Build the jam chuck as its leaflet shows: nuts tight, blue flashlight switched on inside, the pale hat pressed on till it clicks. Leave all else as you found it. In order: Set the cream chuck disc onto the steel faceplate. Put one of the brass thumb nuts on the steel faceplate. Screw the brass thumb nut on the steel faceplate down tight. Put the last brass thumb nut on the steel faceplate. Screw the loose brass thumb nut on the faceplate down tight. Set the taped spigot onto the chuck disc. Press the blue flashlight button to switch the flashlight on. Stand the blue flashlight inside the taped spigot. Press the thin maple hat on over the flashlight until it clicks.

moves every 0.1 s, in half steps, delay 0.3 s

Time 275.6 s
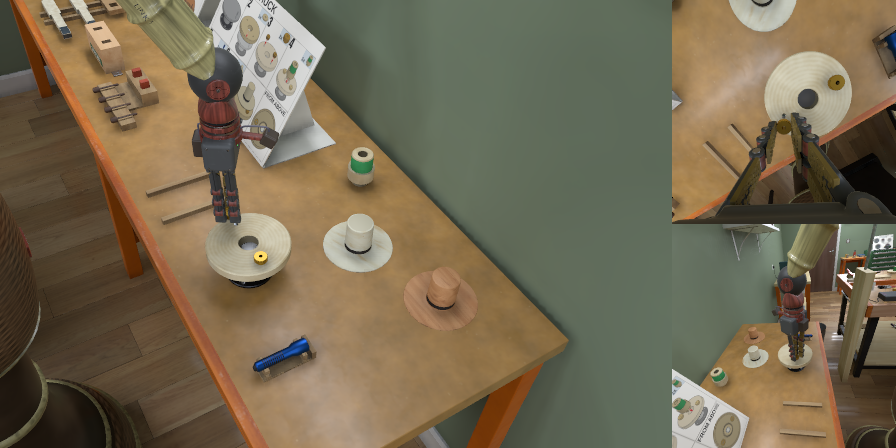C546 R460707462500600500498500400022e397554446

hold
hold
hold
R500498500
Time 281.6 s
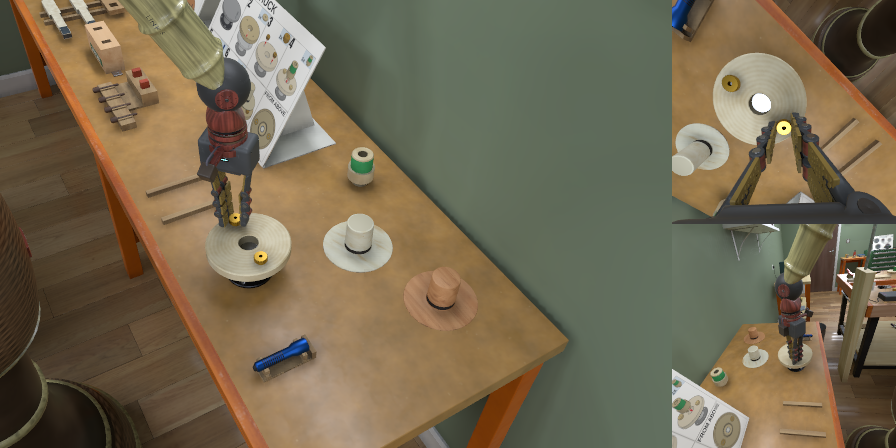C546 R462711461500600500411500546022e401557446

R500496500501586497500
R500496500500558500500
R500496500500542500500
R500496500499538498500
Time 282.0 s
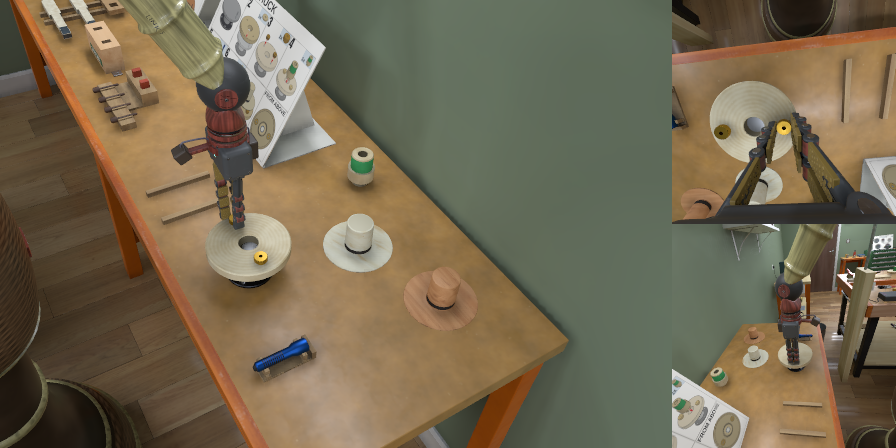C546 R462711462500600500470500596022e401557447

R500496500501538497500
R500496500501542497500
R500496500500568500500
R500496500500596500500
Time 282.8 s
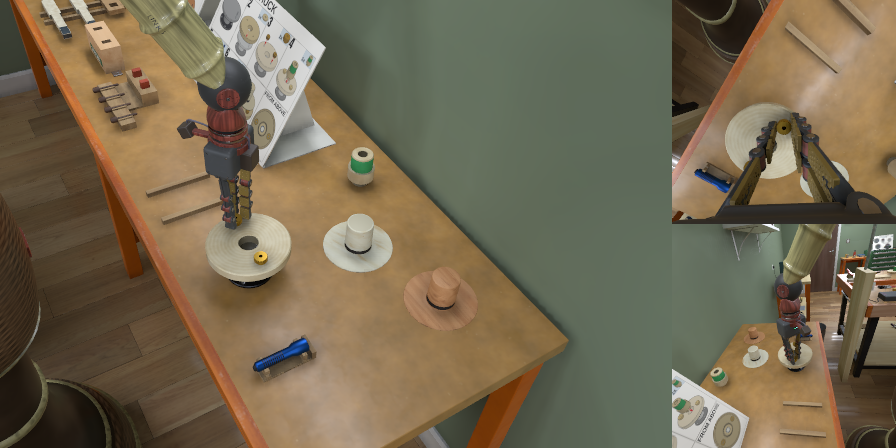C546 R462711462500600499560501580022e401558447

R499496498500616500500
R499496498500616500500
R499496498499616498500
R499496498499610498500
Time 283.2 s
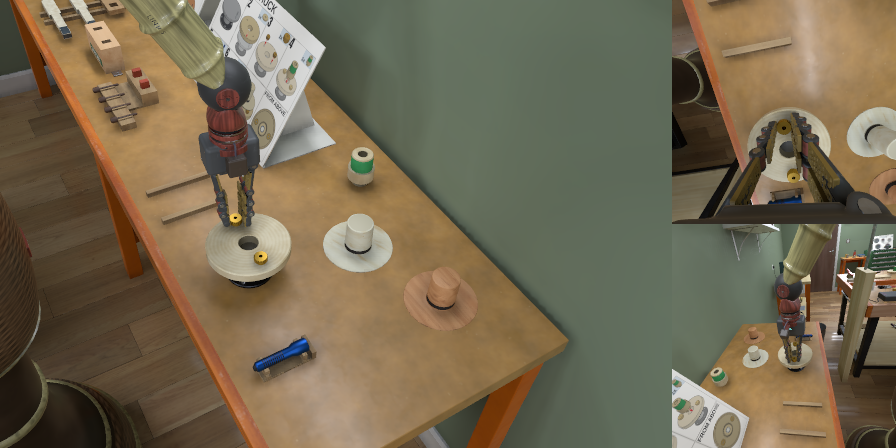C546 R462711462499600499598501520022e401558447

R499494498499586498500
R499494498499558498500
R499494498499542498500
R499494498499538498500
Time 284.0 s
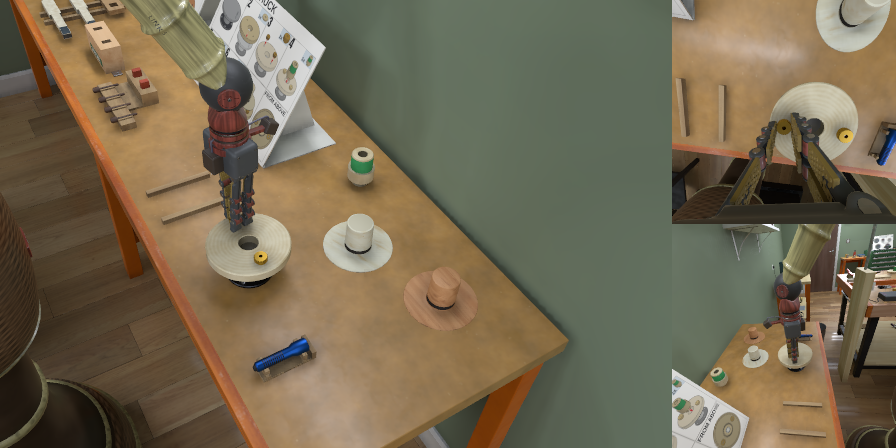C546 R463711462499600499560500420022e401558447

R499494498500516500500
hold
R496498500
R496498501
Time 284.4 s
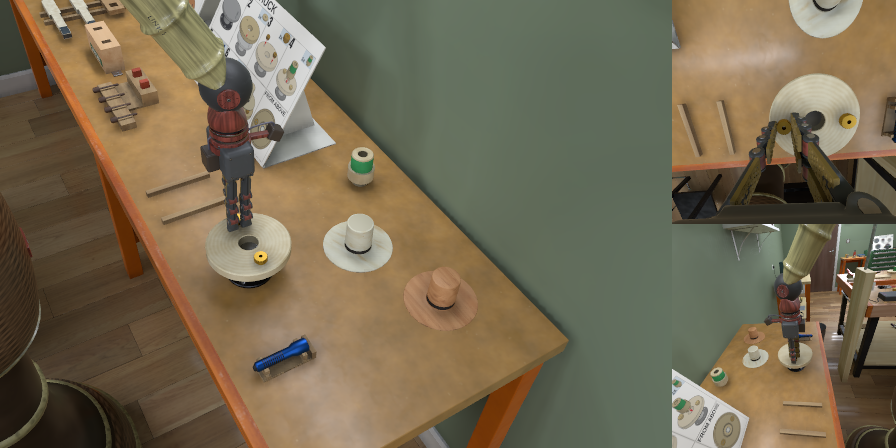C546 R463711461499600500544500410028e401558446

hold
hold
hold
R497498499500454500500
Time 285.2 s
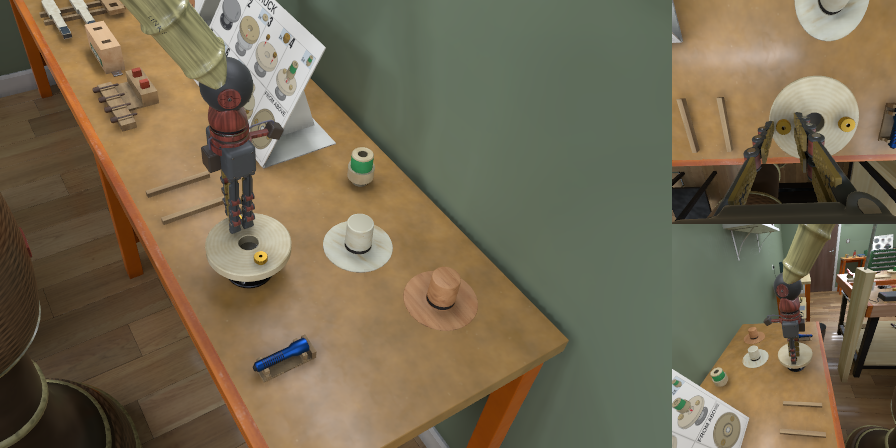C546 R463711461499600499569500427033e401558447

R497498499500384500500
R497496499500384500500
R497496499500384500500
R498496501500384500500
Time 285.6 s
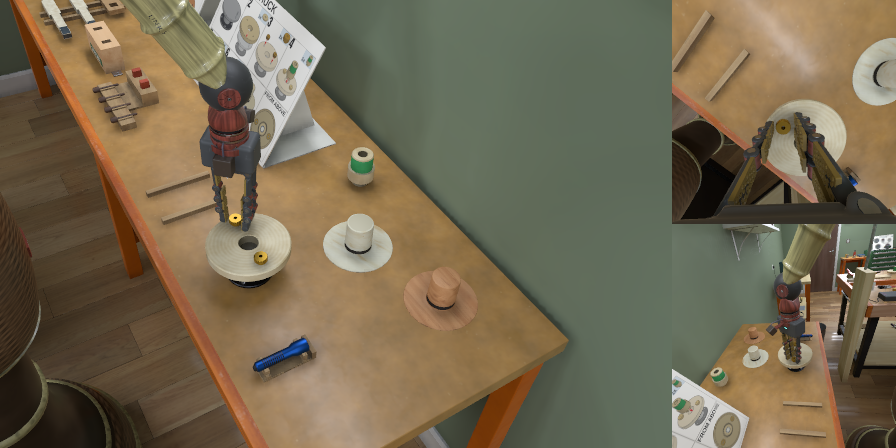C546 R463711462499600499600501500033e401558447

R498498501500384500500
R498496501500384500500
R497496499500384500500
R497496499500384500500
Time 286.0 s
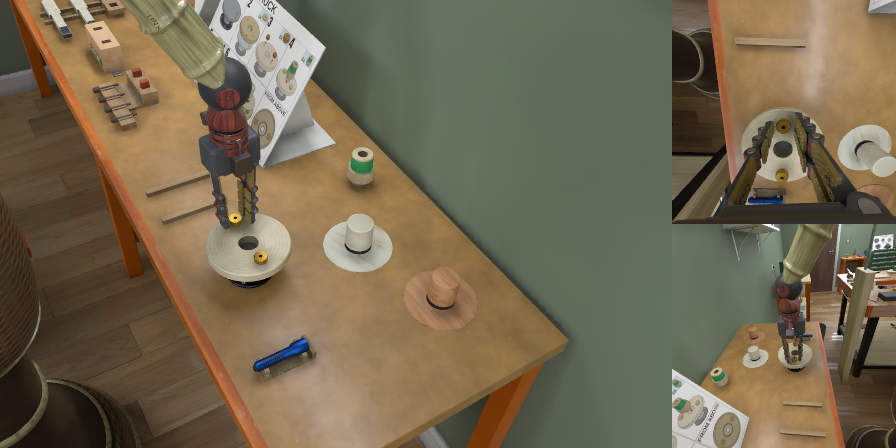C546 R463711462500600499568501573033e401558447

R497498499500384500500
R498496501499384498500
R498496501499384498500
R497496499500384500500
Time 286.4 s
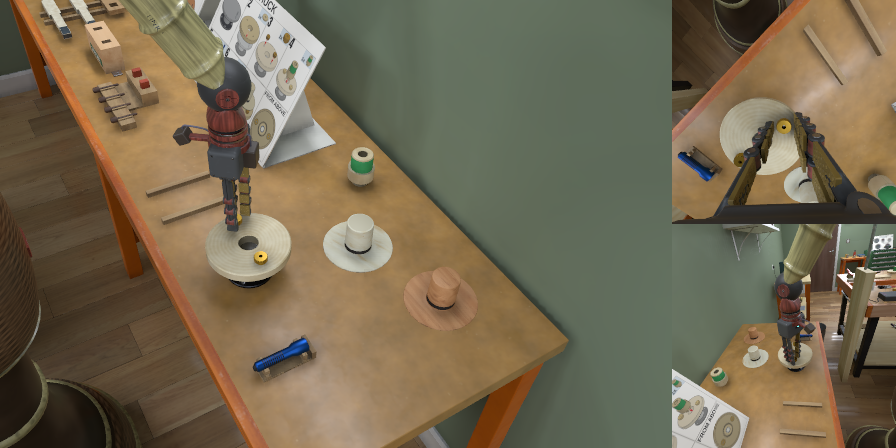C546 R463711462500600500493500600033e401557446

R497498499498384501500
R497496499498384501500
R498496501500382500500
R498496501500384500500
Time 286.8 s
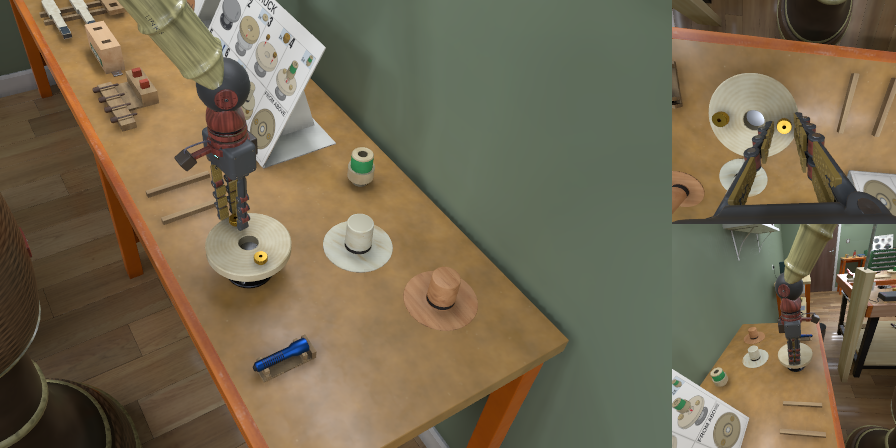C546 R463711461500600500422500563033e401557446

R497498499500384500500
R497498499500384500500
R498496501500384500500
R498496501499384498500
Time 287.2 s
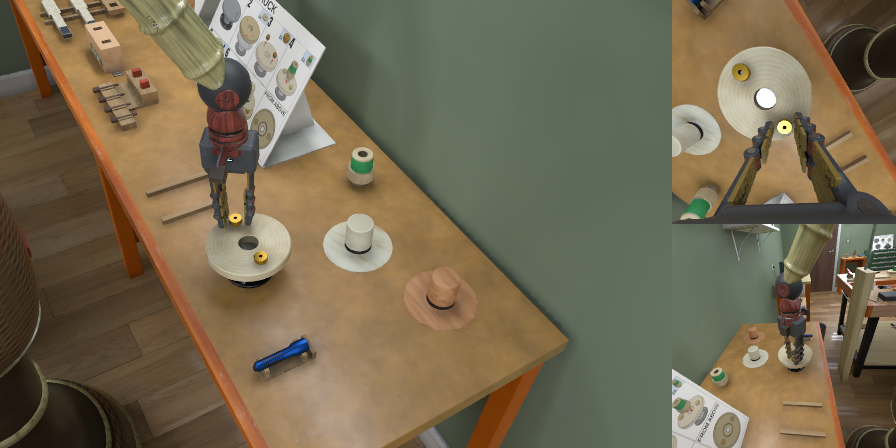C546 R463711462500600500401500486033e401557446

R498496501499384498500
R497498499500384500500
R497496499500390500479
R497496499500420500500
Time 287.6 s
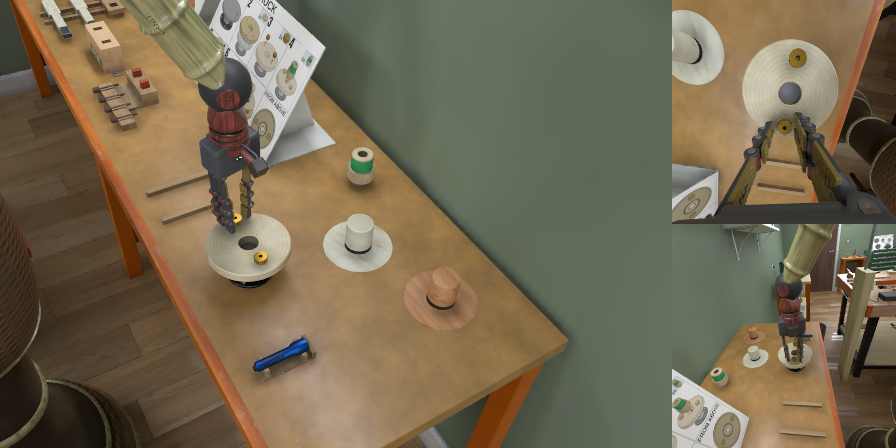C546 R463711462500600500443500418033e401558446

R497496499500454500500
R498496501500480500500
hold
hold
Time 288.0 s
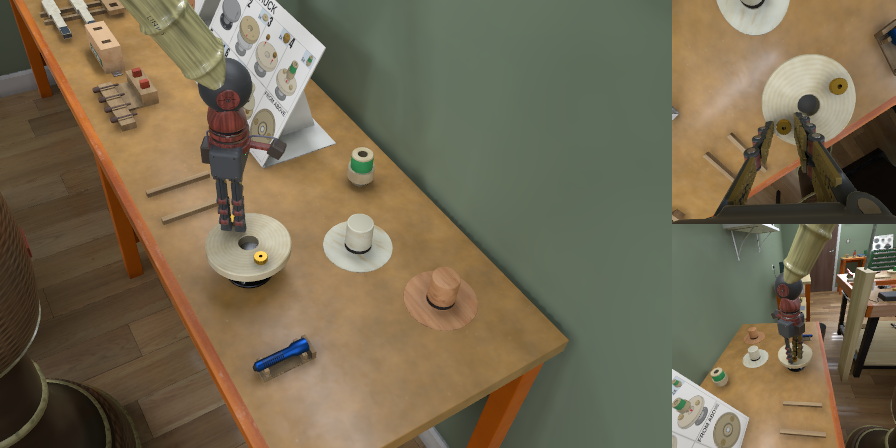C546 R463711461499600500498500400032e401558446

hold
hold
hold
R497498499500546500500
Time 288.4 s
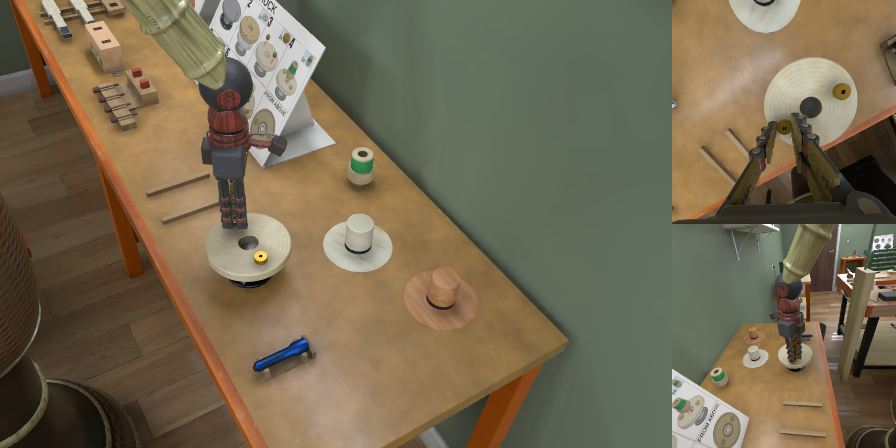C546 R463711462499600500501500400023e401558446

R497498499500592500500
R497498499500616500500
R497498499500616500500
R497498499500616500500
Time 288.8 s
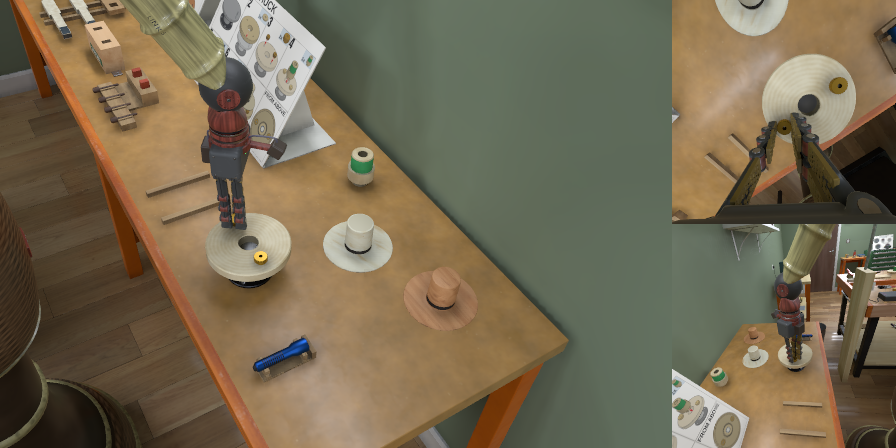C546 R463711462499600500461500408022e401558446

R498498501500616500500
R498496501500616500500
R498496501500616500500
R498496501502618499500
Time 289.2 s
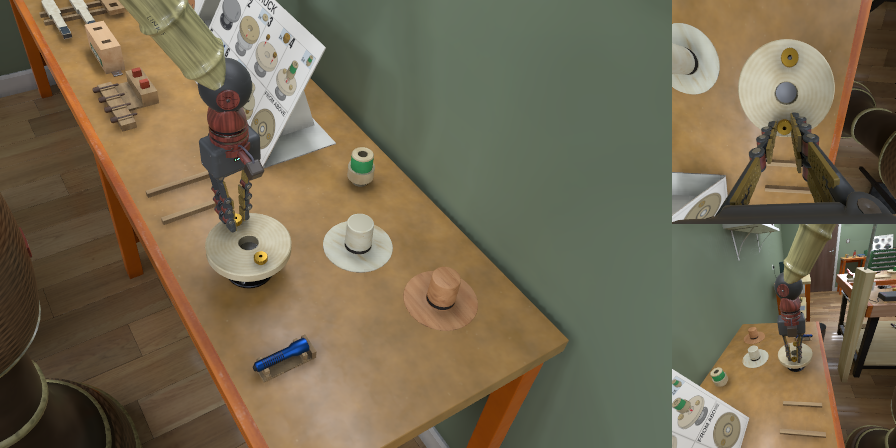C546 R463711461499600500410500456022e401558446

R498496501501618497500
R499496503501616497500
R499496503500616500500
R499496503502616499500
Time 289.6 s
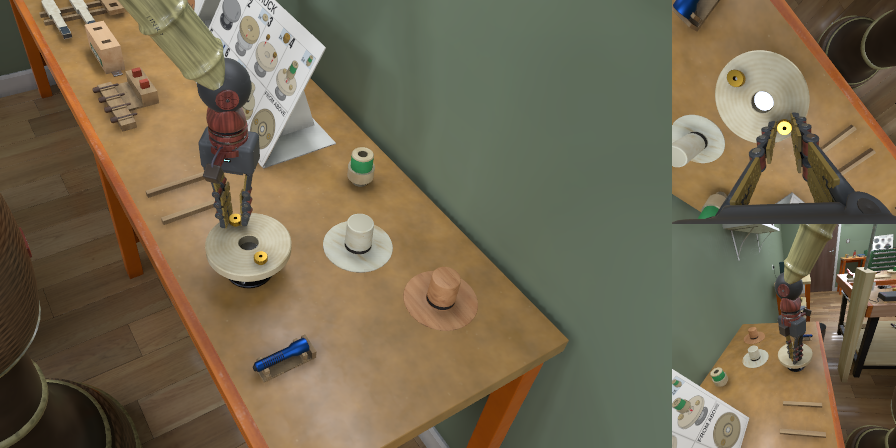C546 R463711461500600500407500537022e401557446

R501496502502616499500
R501496502502616499500
R501496502502612499500
R501496502501588497500
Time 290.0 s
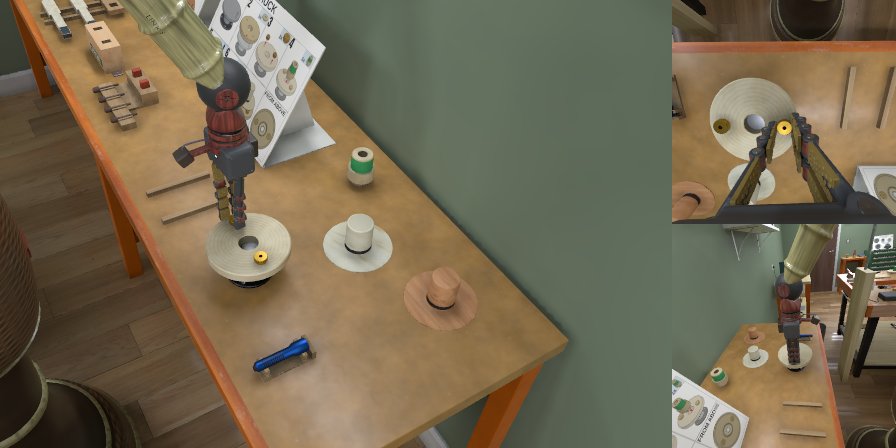C546 R462711461500600499473501596022e401558447

R501496502501558497500
R501496502501542497500
R502496499501538497500
R502496499501538497500
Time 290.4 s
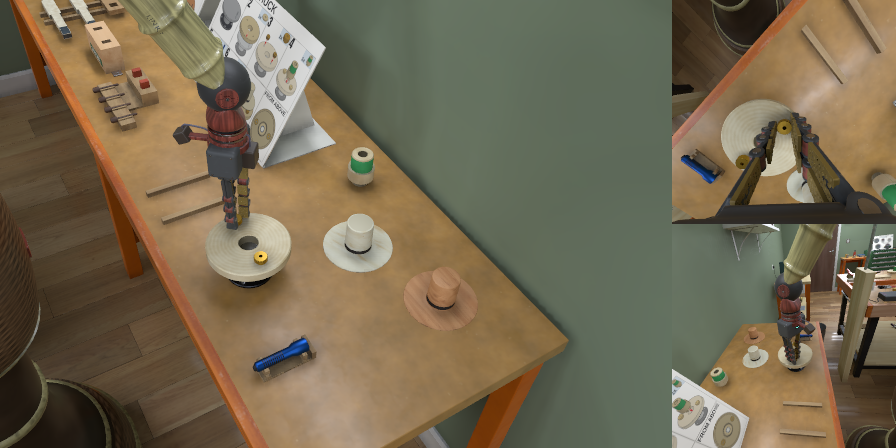C546 R462711461500600499524501597022e401558447

R502496499500544500500
R502496499500568500500
R502496499501596497500
R502496499501612497500
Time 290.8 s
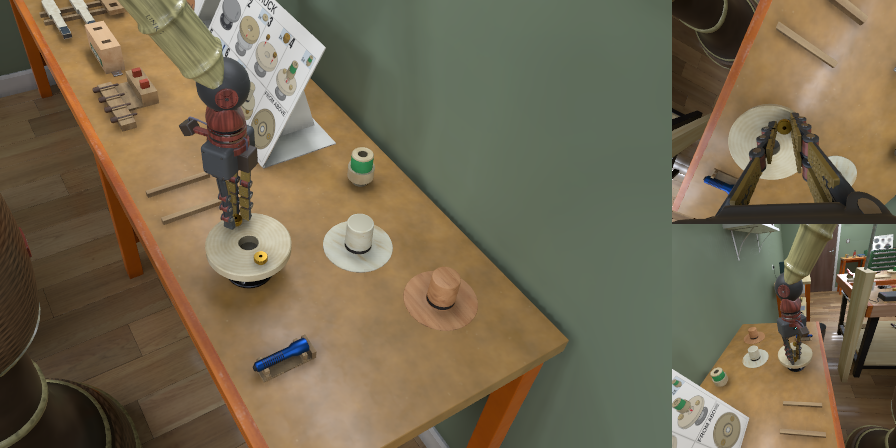C546 R462711462499600499551501586022e401558447

R502496499501616497500
R502496499499618498500
R502496499499618498500
R501496497499616498500
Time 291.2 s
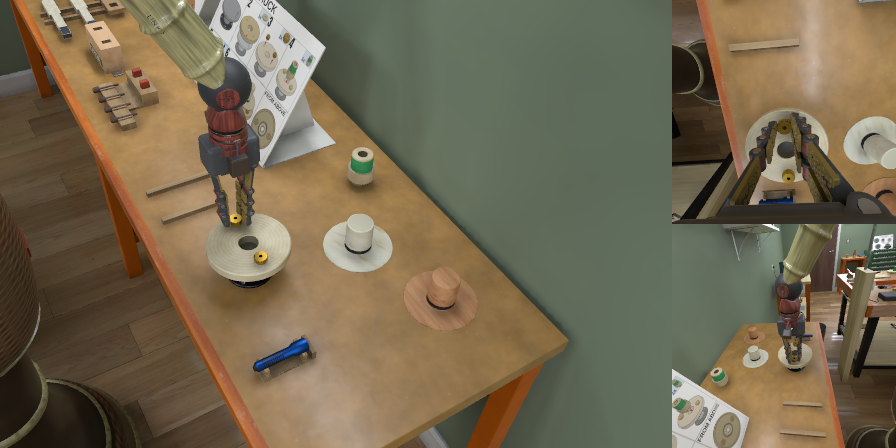C546 R462711462499600499598501520022e401558447

R501496497501616497500
R499496498501616497500
R499496498499612498510
R499496498499582498500
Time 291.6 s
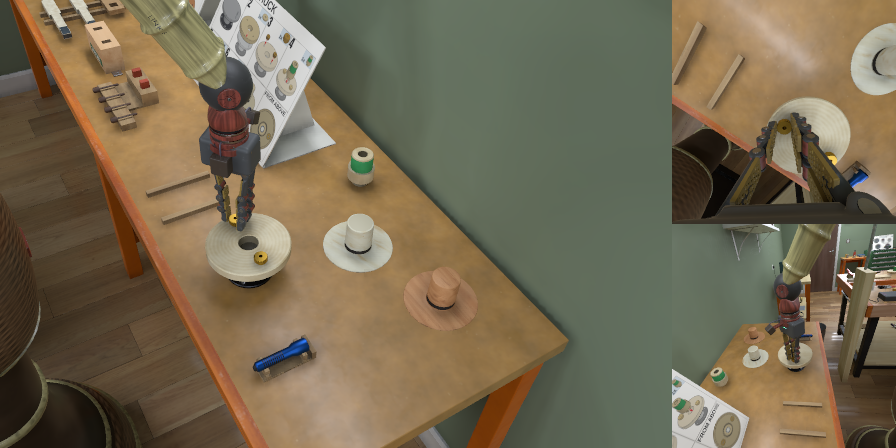C546 R462711462499600500581501442022e401558447

R499496498499546498500
R499496498499518498500
hold
R497496499500500500500
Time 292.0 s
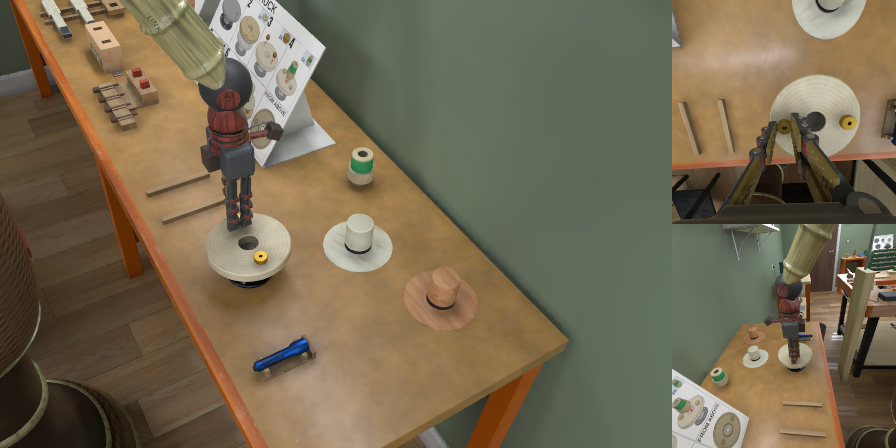C546 R463711462499600500545500411025e401558446

hold
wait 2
R496498500500454500500
R496498501500408500500
R498496501498386501500
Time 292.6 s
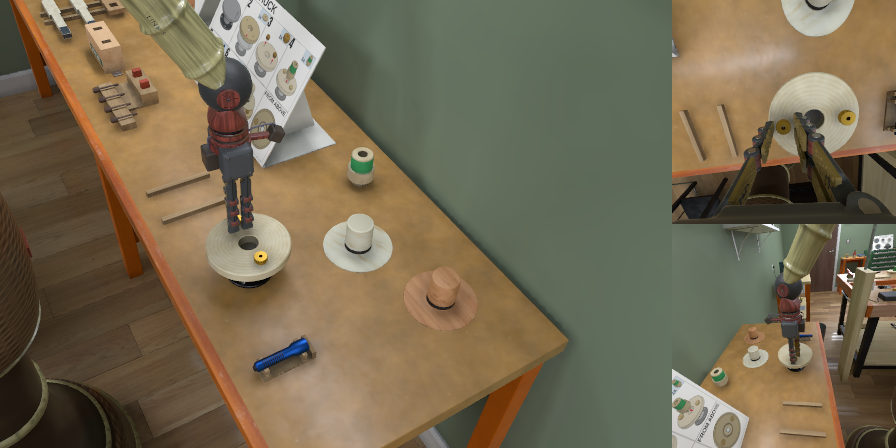C546 R463711461499600500543500410032e401558446

R498496501498384501500
R497496499500384500500
R497498499500384500500
R497496499500384500500
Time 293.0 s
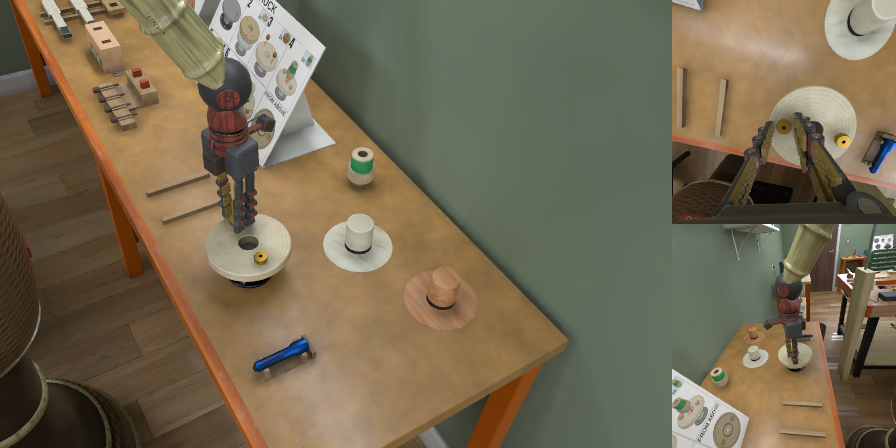C546 R463711462499600499587500450032e401558447

R497496499500384500500
R497496499500384500500
R497498499500384500500
R498498501500384500500
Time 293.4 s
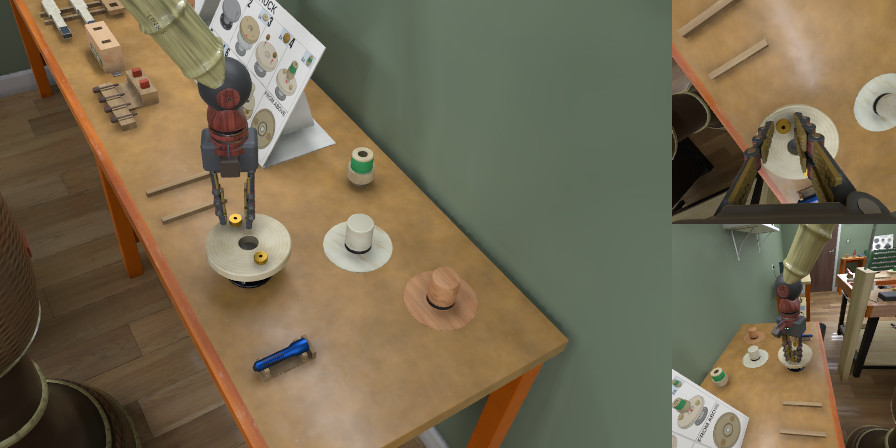C546 R463711462500600499596501529032e401558447

R498496501500384500500
R498496501498384501500
R497496499498384501500
R497498499500384500500
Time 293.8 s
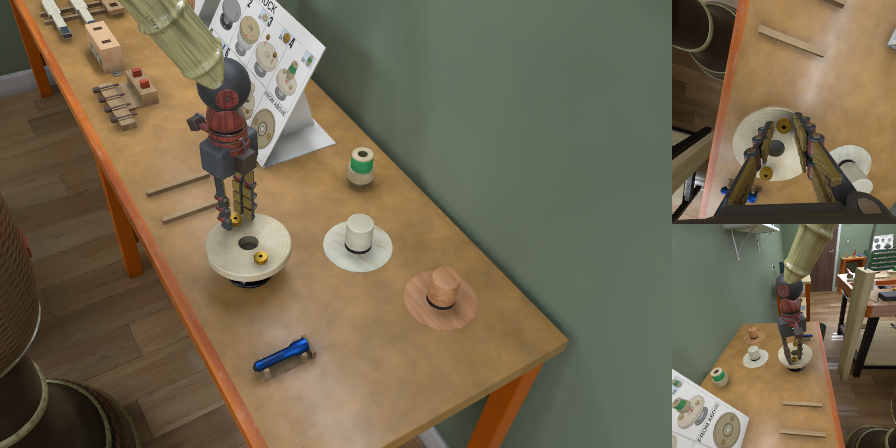C546 R463711462500600500544500590032e401558446

R499496498500384500500
R497496499500382500500
R498496501500382500500
R498498501500384500500
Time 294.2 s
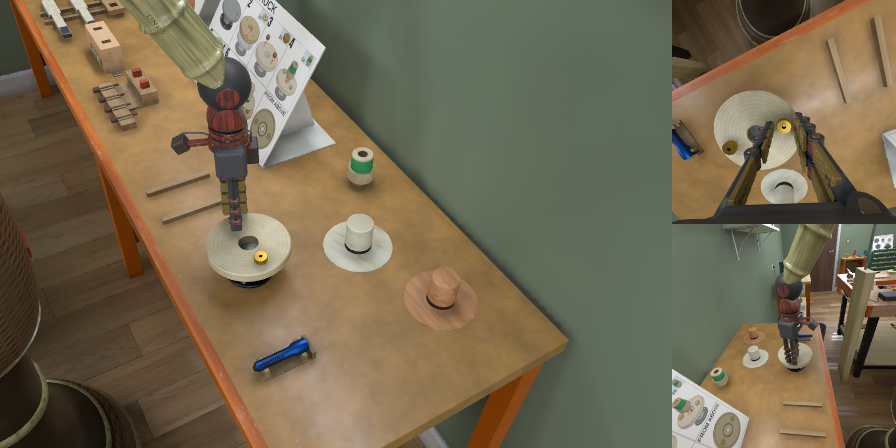C546 R463711462500600500464500593032e401558446

R498496501499384498500
R497496499500384500500
R497496499500384500500
R498498501500384500500
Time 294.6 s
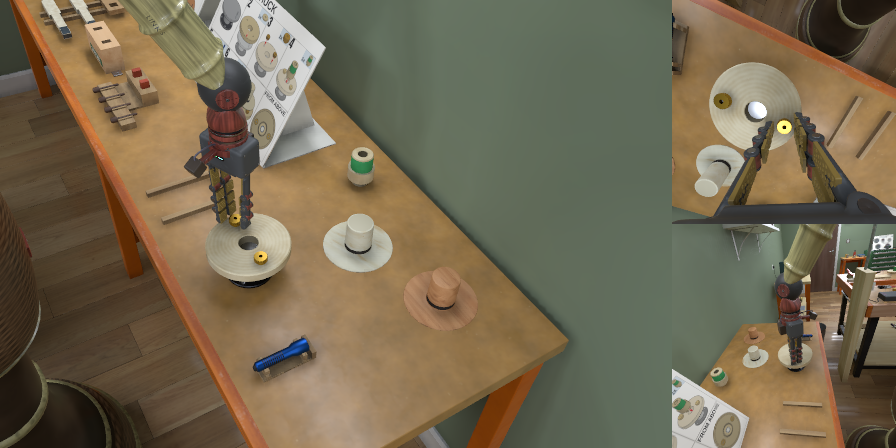C546 R463711462500600500407500537032e401558446

R498498501500384500500
R497496499500384500500
R497496499499384498500
R497496499499384498500
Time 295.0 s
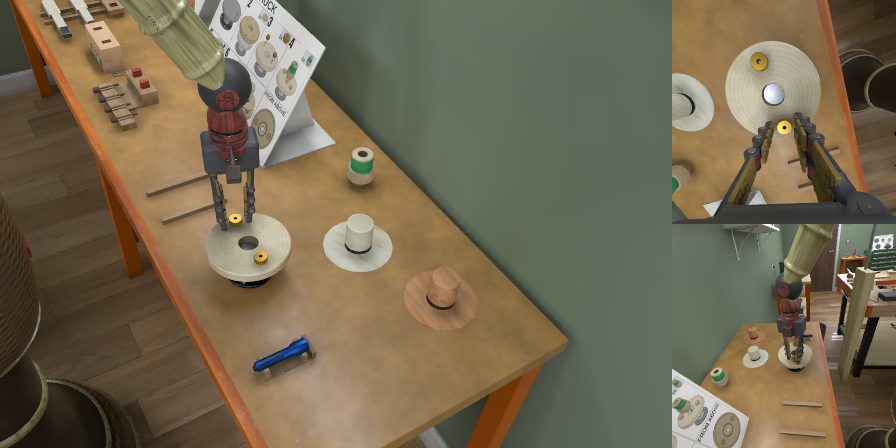C546 R463711462499600500410500457032e401558446

R496496501500390500480
R498496501500420500500
R498498501500454500500
R497498499500480500500
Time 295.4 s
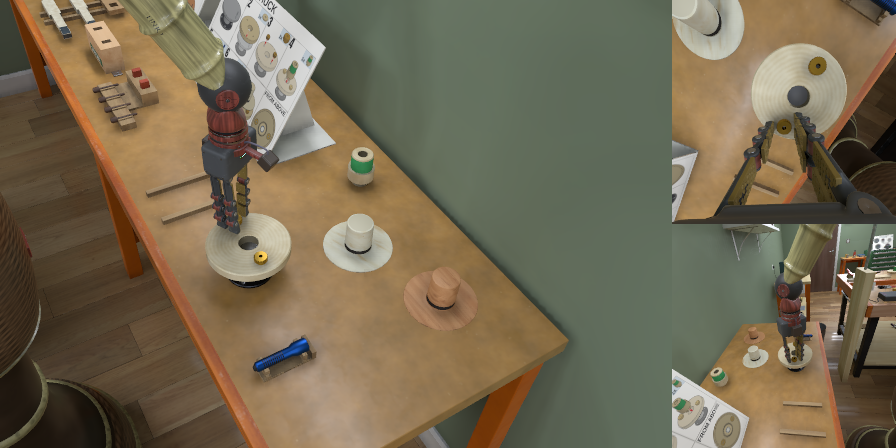C546 R463711461500600500470500405032e401558446

hold
hold
hold
hold
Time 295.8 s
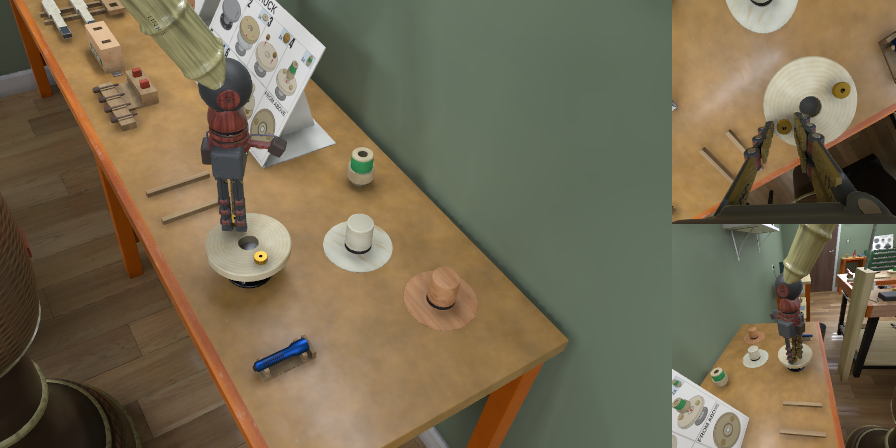C546 R463711462499600500500500400032e401558446

hold
hold
hold
R497496499500546500500
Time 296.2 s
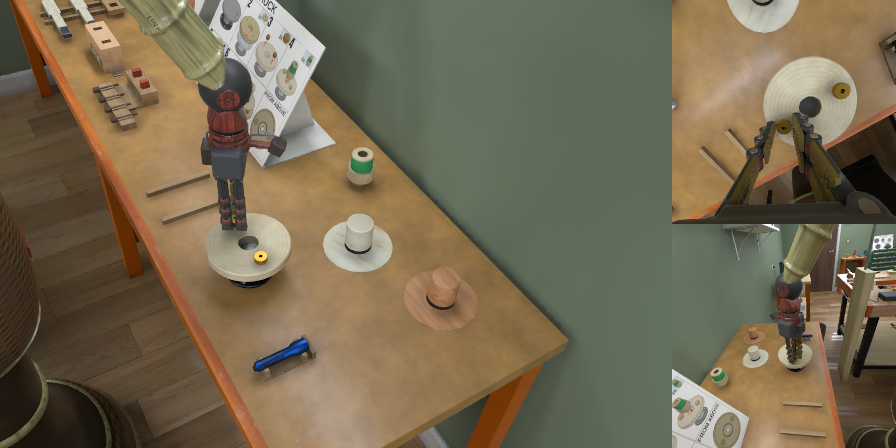C546 R463711462499600500500500400024e401558446

R497496499500592500500
R497496499500614500500
R497496499500616500500
R497496499500616500500
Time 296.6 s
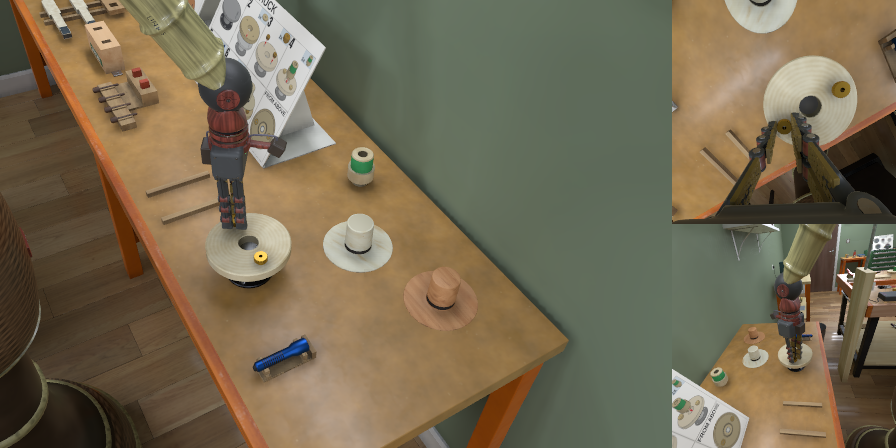C546 R463711462499600500479500402022e401558446

R497496499500616500500
R498496501500616500500
R498496501500616500500
R498496501500616500500
